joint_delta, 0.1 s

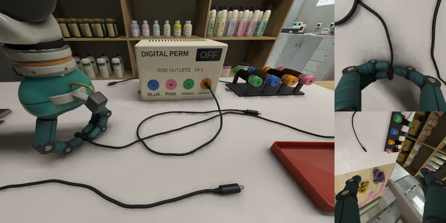R joints 1 125 22 132 -104 58 -139, 452 -339 280, 70 -15 -70, 67 49 56, 126, tips 0 -75 146, 12 74 147, -12 74 147. L joints 57 63 -58 131 69 -96 62, 330 215 0, 2 9 -100, -97 26 0, 10, tips 0 16 130, 12 -10 130, -12 -12 131. Torso joints 475. Base. Head 11 35. Camera 194 16 194, 80 15 -58, 19 -98 0

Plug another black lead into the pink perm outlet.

R501500500500500500500500 L499501499500499501499490t500496500i500505501m500505500 B500500500
